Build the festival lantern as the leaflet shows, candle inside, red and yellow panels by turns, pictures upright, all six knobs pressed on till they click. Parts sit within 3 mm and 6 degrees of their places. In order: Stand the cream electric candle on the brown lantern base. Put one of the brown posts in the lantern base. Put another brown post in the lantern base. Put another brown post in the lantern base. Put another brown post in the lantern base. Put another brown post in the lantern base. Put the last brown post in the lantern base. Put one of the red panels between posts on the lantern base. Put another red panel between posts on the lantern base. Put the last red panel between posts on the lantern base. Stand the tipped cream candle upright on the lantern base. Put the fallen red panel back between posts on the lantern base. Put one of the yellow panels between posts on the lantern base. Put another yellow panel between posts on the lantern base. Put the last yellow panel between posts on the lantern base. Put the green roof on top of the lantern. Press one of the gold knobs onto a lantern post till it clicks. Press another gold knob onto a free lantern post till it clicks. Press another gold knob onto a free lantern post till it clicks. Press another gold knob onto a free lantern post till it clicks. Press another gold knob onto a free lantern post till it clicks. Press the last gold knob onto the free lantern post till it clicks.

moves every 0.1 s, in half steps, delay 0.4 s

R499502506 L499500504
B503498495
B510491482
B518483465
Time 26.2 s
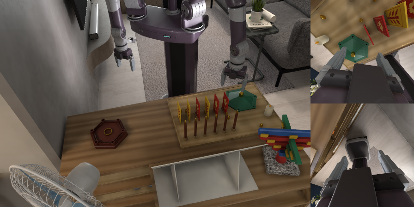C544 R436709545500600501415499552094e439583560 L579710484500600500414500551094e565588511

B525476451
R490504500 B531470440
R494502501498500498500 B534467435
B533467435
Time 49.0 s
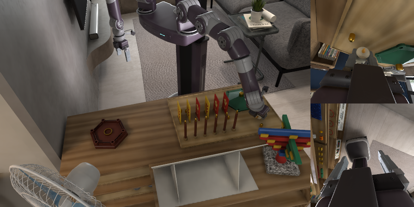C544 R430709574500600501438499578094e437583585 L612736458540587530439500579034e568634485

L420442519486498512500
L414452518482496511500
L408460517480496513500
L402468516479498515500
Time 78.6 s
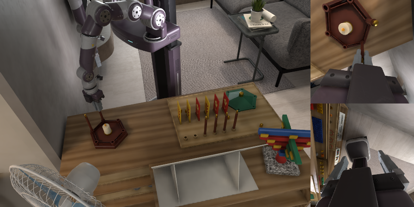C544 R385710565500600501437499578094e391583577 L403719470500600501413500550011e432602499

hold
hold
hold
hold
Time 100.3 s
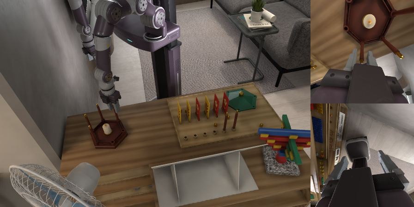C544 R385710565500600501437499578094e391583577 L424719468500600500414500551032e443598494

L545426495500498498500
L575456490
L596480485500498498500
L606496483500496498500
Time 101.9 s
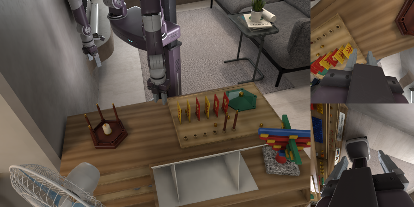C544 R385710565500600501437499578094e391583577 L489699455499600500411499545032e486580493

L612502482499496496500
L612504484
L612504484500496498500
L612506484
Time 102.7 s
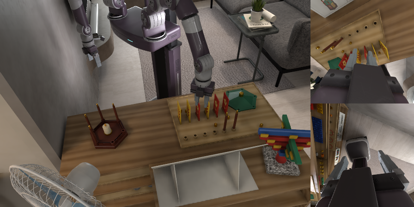C544 R385710565500600501437499578094e391583577 L537700446500600501409499541032e514589491

L547572498498498498500
L516582503
L501570504
L499548506
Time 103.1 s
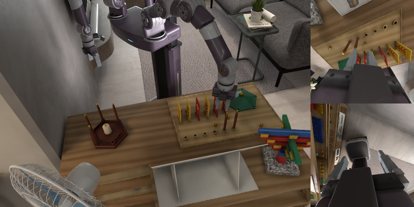C544 R385709565500600501437499578094e391583577 L559705442500600501408499539032e526601489

L499524506
hold
hold
hold
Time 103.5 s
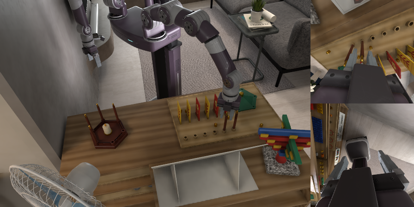C544 R385710565500600501437499578094e391583577 L563721441500600500408500539032e531617487

L499500506500500500468
hold
hold
hold
hold
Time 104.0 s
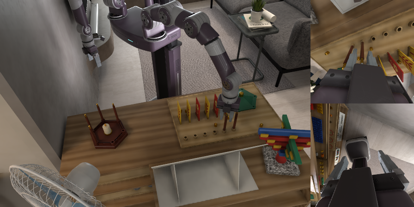C544 R385710565500600501437499578094e391583577 L563722441501600500408500539032e532618487

L497500504
hold
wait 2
L499478504
L495454503
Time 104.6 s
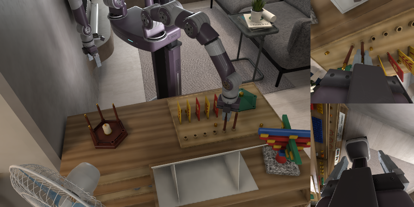C544 R385709565500600501437499578094e391583577 L563722441501600500408500539011e531618487

L473436504
L447432501
L419452499500502502500
L397478497
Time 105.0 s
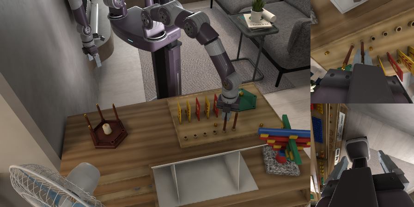C544 R385710565500600501437499578094e391583577 L563720441501600500408500539011e531617487

L391494494500504502500
L391500494
L389502496
L387502498500502502500
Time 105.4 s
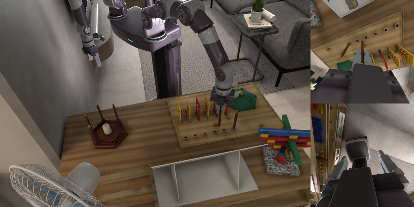C544 R385710566500600501437499578094e391583577 L550707440501600499408501539011e521601487

L387502498500504502500
L387502496
L390502494500502502500
L389502496
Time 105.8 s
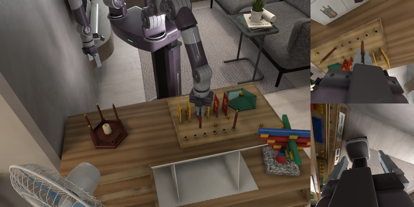C544 R385710565500600501437499578094e391583577 L529707439501600500409501540011e511596485

L389502496500504502500
L387502496
L389502496
L389502496500502502500
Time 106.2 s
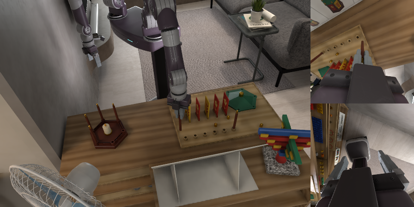C544 R385710565500600501437499578094e391583577 L502708437501600500409501542011e494594482

L389502496500504502500
L389502496
L387502496
L390500494498502502500
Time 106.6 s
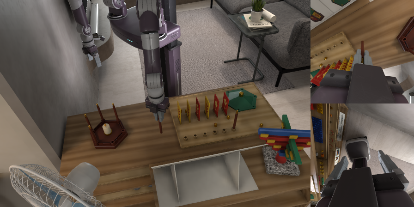C544 R385710565500600501437499578094e391583577 L481708435501600500410501544011e483594482

L389502496498504502500
L389502496
L391502496500502502500
L401502498500502502500
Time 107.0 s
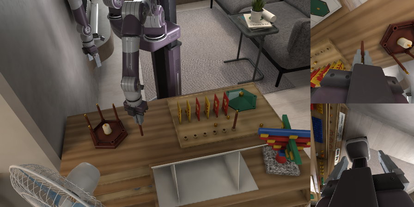C544 R385709565500600501437499578094e391583577 L457708434500600500411500545011e468597481

L425504500
L451508502
L477512504
L493514503
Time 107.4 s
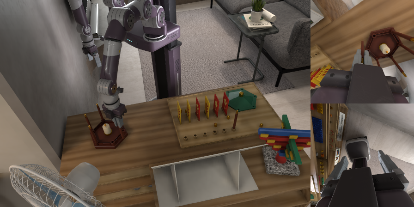C544 R385709565500600501437499578094e391583577 L431709432500600500412500547011e452605483

L501512504
L501508504
L501504506
hold
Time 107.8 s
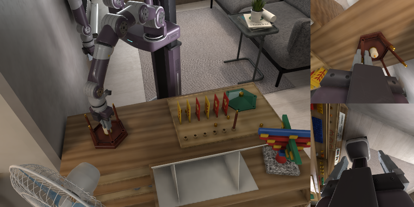C544 R385710565500600501437499578094e391583577 L422710432500600500412500547011e449608483

hold
hold
hold
hold
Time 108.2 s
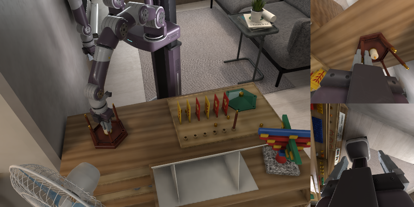C544 R385710565500600501437499578094e391583577 L421713431499600500412500548011e448610482

L503502507
L503510509
L501518506
L501514504
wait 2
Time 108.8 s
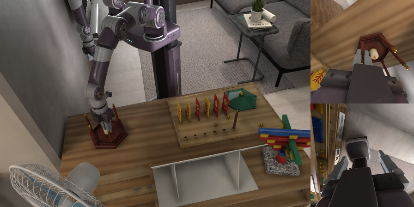C544 R385709565500600501437499578094e391583577 L422714432499600500412500548011e448610482

L501498506
hold
hold
L501510504
L501518504
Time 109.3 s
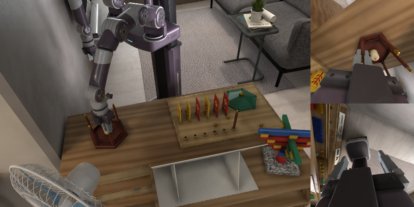C544 R385710565500600501437499578094e391583577 L422716432499600500412500548011e448612482

L501516506
L501506506500502500521
hold
hold
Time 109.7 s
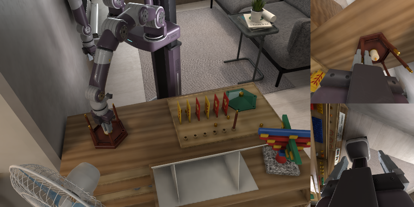C544 R385709565500600501437499578094e391583577 L421717432500600500412500548011e448614481

hold
hold
hold
hold
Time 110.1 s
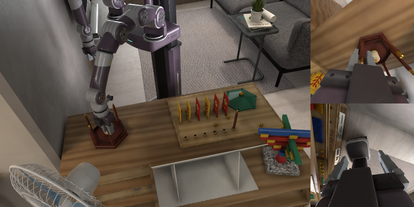C544 R385709565500600501437499578094e391583577 L421719432499600500413500548032e448614481

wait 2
L501478504
L503454505
L505426505
L515410507500498500500
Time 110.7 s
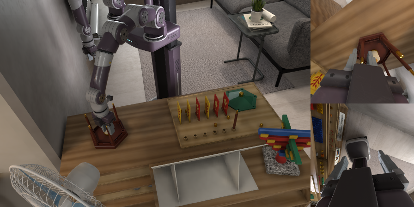C544 R385709565500600501437499578094e391583577 L421719432499600500412500548032e448614481

L545428507
L578460509500496498500
L599484512
L610496512500496500500
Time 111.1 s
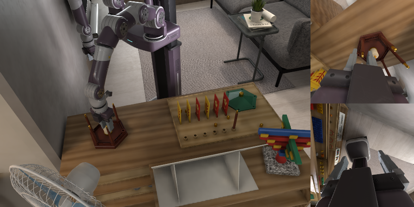C544 R385710565500600501437499578094e391583577 L422710432499600500413500548032e449607483

L613500513500496500500
L615500515502496498500
L613500515502496498500
L613500515500496498500
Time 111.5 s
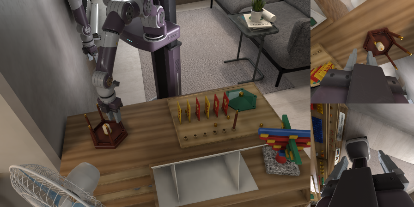C544 R385710565500600501437499578094e391583577 L436699433499600499411500546032e458595485

L615500515500496498500
L615500513500496498500
L615500513500496498500
L613500513500496498500
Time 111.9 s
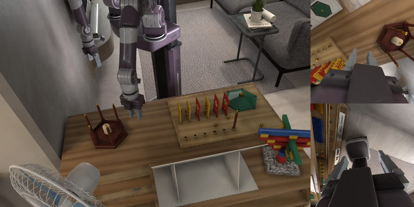C544 R385710565500600501437499578094e391583577 L460699434499600500410499544032e472590485

L613502513500494498500
L613502513
L615500513500496498500
L615500513500496498500
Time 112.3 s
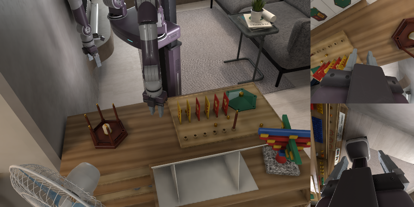C544 R385709565500600501437499578094e391583577 L488699436499600499409500541032e489588486

L615500513500496500500
L613502515500496500500
L613504515500494498500
L613504515
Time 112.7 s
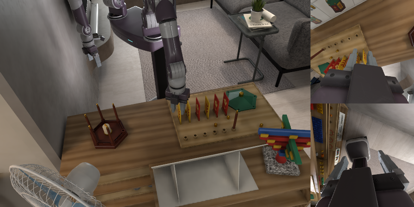C544 R385710565500600501437499578094e391583577 L509699438500600500408500538032e499589487

L615506513498496498500
Re506506489 L615508513498496498500e563556488
L613512515500496498500
L611518514500496498500
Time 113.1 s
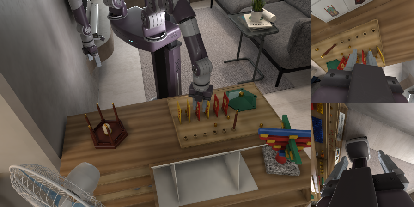C544 R385709565500600501437499578094e391583577 L537699440499600500406499535032e517594489

L601534515500496498500
L583552514498496498500
L547572510
L515582509
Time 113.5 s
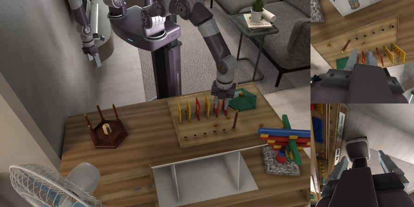C544 R385709565500600501437499578094e391583577 L558700441499600500406499533032e527600490

L499568506
L497546506
L497522508
L499508508500500500500
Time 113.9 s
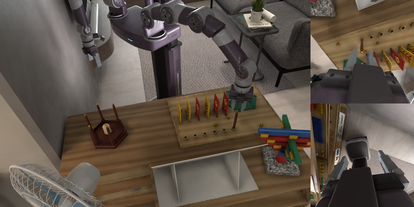C544 R385709565500600501437499578094e391583577 L576713442499600500405499531032e537620490

L499500506
hold
L497498506498500500468
hold
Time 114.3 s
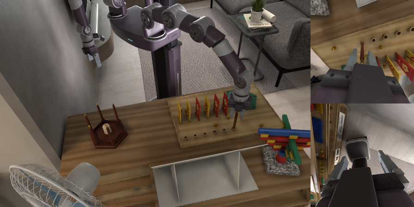C544 R385710565500600501437499578094e391583577 L576722443500600500405500530032e538625489

L497500506500500500500
hold
hold
hold
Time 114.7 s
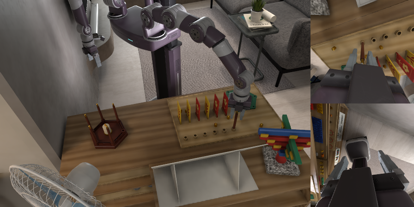C544 R385710565500600501437499578094e391583577 L576722443500600500405500530021e537625489

L497478506
L493454507
L471436505
L442430507
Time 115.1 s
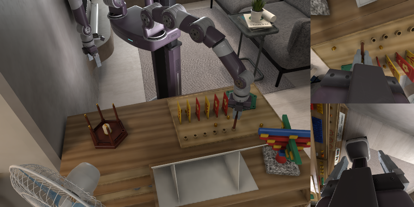C544 R385710565500600501437499578094e391583577 L576722442500600500405500530011e537625489

L414442508500498500500
L397464507
L389480508
L389490508502498502500
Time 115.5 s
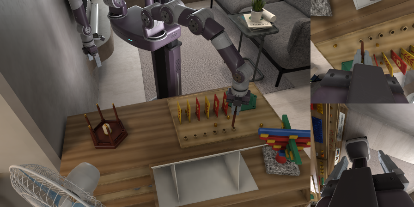C544 R385709565500600501437499578094e391583577 L572712442501600499405501530011e536616490

L387496508
L387498508
L389500508500498502500
L389504508
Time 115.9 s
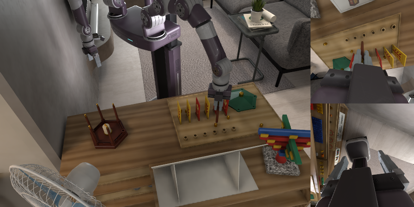C544 R385710565500600501437499578094e391583577 L547704444501600499404502529011e521597489

L387506510
L387506508500498502500
L387504508
L389504508
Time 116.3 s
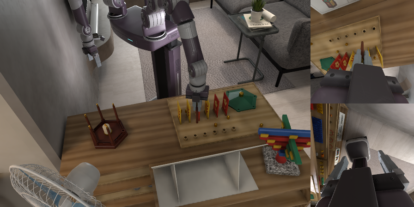C544 R385710565500600501437499578094e391583577 L523705444501600500404501527011e508591488

L387506510
L387504508500498502500
L389504508
L389506508500498502500
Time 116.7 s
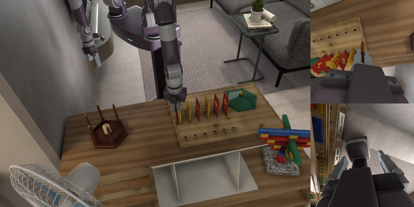C544 R385709565500600501437499578094e391583577 L499706445501600500404501526011e493588486

L389506508
L387504508500498502500
L387504508
L387506508500498502500
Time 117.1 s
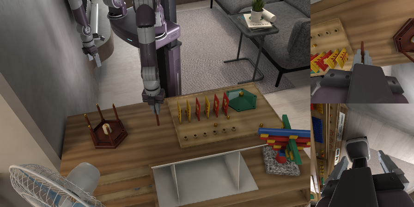C544 R385709565500600501437499578094e391583577 L477707446501600499403501525011e482588486

L393506507
L402506506
L424506506
L450508506500498502500
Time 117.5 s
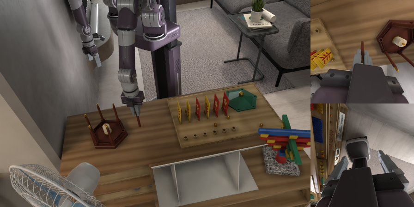C544 R385709565500600501437499578094e391583577 L453708447501600500403501524011e467590487

L477512506
L493514503
L499514504
L501508504
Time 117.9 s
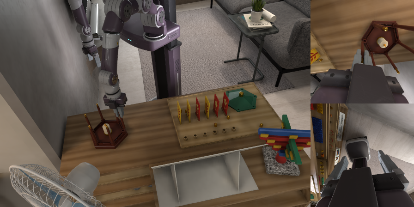C544 R385710565500600501437499578094e391583577 L434709448501600500403501523011e453595489

L501504504
hold
hold
hold
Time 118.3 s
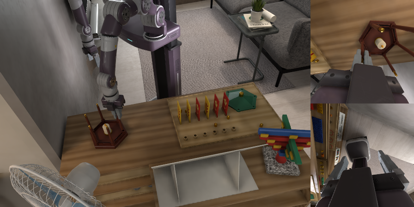C544 R385709565500600501437499578094e391583577 L433712448500600500403500522011e453597488

L501500504
L503500507
hold
L503502507
L503512505
L501520504
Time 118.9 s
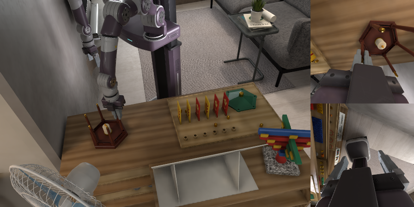C544 R385710565500600501437499578094e391583577 L433712448500600500403500522011e453597488

L499516504
hold
hold
hold
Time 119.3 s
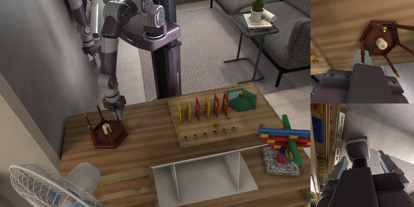C544 R385709565500600501437499578094e391583577 L433715448500600500403500522011e452599487

hold
L501510504
L501520504
L501516504
L501506504500500500521
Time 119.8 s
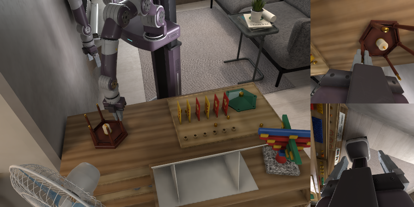C544 R385709565500600501437499578094e391583577 L433716449500600500403500522011e452600487

hold
hold
hold
hold
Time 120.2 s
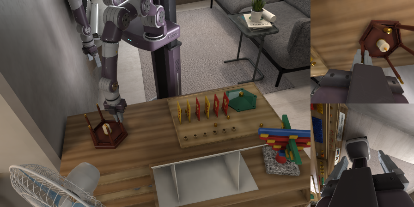C544 R385710565500600501437499578094e391583577 L433719449500600500403500522025e452602486

hold
L499478504
L501452504
L509426506
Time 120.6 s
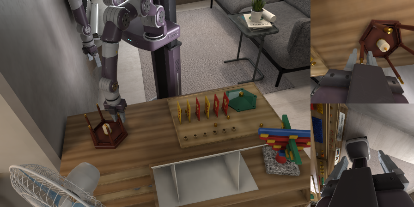C544 R385709565500600501437499578094e391583577 L433719449500600500403500522032e452602486

L521414508500498500500
L552436515500494500500
L584468520500490500504
L602492523500488500500
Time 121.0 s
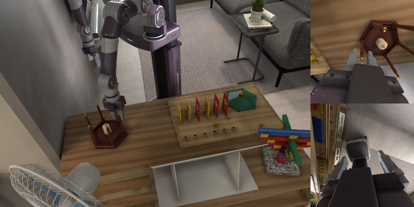C544 R385710565500600501437499578094e391583577 L434709449500600500403500522032e454595489

L607504526500488498500
L609508528500488498500
L607508528500488498500
L607508528502488498500
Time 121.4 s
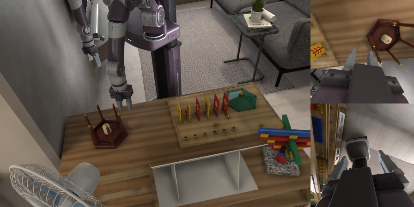C544 R385710565500600501437499578094e391583577 L446700451499600499401500517036e461586492

L609508526500488498500
L609510526500488498500
L607510526500488498500
L607508526500488498500
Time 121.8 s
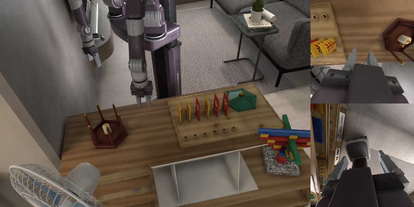C544 R385710565500600501437499578094e391583577 L472702456500600500400500507036e478582492

L609508528500488498500
L609508528500488500500
L609510526500488500500
L607514526500488498500
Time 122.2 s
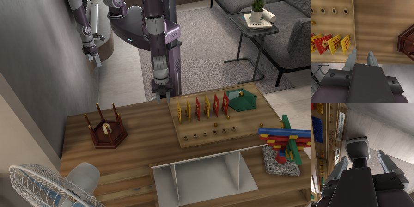C544 R385710565500600501437499578094e391583577 L496704461500600499400500498036e493582493

L603520525500488498500
L586540522500490498500
L564560519500492498500
L535560512
